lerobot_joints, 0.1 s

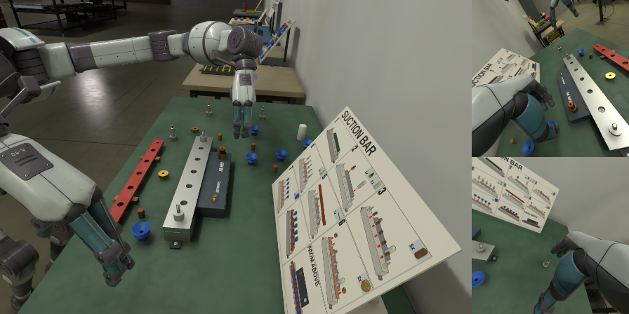R joints 138 57 -83 106 71 -81 52, 799 -279 181, 0 0 -100, 100 -6 0, 119, tips 21 -14 152, 30 130 154, 6 130 155. L joints 134 51 -87 80 114 -69 -37, 856 265 128, 0 1 -100, -44 90 1, 44, tips 21 -26 153, 34 -90 155, 9 -90 154. Torso joints 272. Base. Camera 1069 -444 497, -25 80 -54, 94 33 5
{"right_j1.pos": 137.7, "right_j2.pos": 57.4, "right_j3.pos": -83.0, "right_j4.pos": 105.6, "right_j5.pos": 71.4, "right_j6.pos": -81.5, "right_j7.pos": 52.1, "right_grip.pos": 100, "right_thumb_x.pos": 21.3, "right_thumb_y.pos": -13.6, "right_thumb_z.pos": 151.9, "right_index_x.pos": 29.9, "right_index_y.pos": 129.6, "right_index_z.pos": 153.6, "right_middle_x.pos": 5.8, "right_middle_y.pos": 130.3, "right_middle_z.pos": 154.5, "left_j1.pos": 134.0, "left_j2.pos": 50.8, "left_j3.pos": -86.9, "left_j4.pos": 79.8, "left_j5.pos": 113.9, "left_j6.pos": -69.2, "left_j7.pos": -36.5, "left_grip.pos": 37, "left_thumb_x.pos": 21.1, "left_thumb_y.pos": -25.8, "left_thumb_z.pos": 153.1, "left_index_x.pos": 33.6, "left_index_y.pos": -90.4, "left_index_z.pos": 154.6, "left_middle_x.pos": 8.9, "left_middle_y.pos": -89.9, "left_middle_z.pos": 154.4, "t1.pos": 272.0, "forward.pos": 0.0, "left.pos": 0.0, "turn_left.pos": 0.0}

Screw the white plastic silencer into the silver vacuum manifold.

{"right_j1.pos": 137.5, "right_j2.pos": 58.7, "right_j3.pos": -82.9, "right_j4.pos": 104.0, "right_j5.pos": 71.6, "right_j6.pos": -80.4, "right_j7.pos": 49.3, "right_grip.pos": 100, "right_thumb_x.pos": 21.2, "right_thumb_y.pos": -13.5, "right_thumb_z.pos": 151.9, "right_index_x.pos": 30.0, "right_index_y.pos": 129.5, "right_index_z.pos": 153.6, "right_middle_x.pos": 5.7, "right_middle_y.pos": 130.2, "right_middle_z.pos": 154.5, "left_j1.pos": 135.1, "left_j2.pos": 50.9, "left_j3.pos": -87.9, "left_j4.pos": 74.6, "left_j5.pos": 111.8, "left_j6.pos": -68.2, "left_j7.pos": -32.9, "left_grip.pos": 37, "left_thumb_x.pos": 21.5, "left_thumb_y.pos": -26.2, "left_thumb_z.pos": 153.2, "left_index_x.pos": 33.5, "left_index_y.pos": -90.0, "left_index_z.pos": 154.6, "left_middle_x.pos": 8.9, "left_middle_y.pos": -89.7, "left_middle_z.pos": 154.6, "t1.pos": 272.3, "forward.pos": 0.0, "left.pos": 0.0, "turn_left.pos": 0.0}
